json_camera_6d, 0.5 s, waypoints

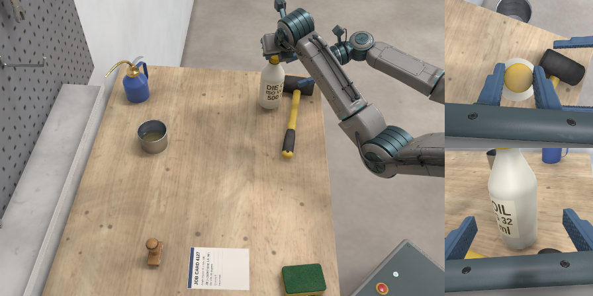R 224 -236 1267, -94 35 6, -25 -77 59, 102. L 151 -268 1185, -11 9 99, 98 -14 12, 32. Camera 1878, 1 -61 -79
{"right": {"position": [0.224, -0.236, 1.267], "rotation": [-0.255, -0.539, -0.802, -0.245, -0.767, 0.593], "gripper": 0.102}, "left": {"position": [0.151, -0.268, 1.185], "rotation": [-0.152, -0.986, 0.069, 0.983, -0.143, 0.118], "gripper": 0.032}}

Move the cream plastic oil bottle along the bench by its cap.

{"right": {"position": [0.138, -0.199, 1.271], "rotation": [-0.252, -0.543, -0.801, -0.241, -0.766, 0.596], "gripper": 0.102}, "left": {"position": [0.151, -0.259, 1.195], "rotation": [-0.153, -0.986, 0.066, 0.982, -0.145, 0.119], "gripper": 0.000}}
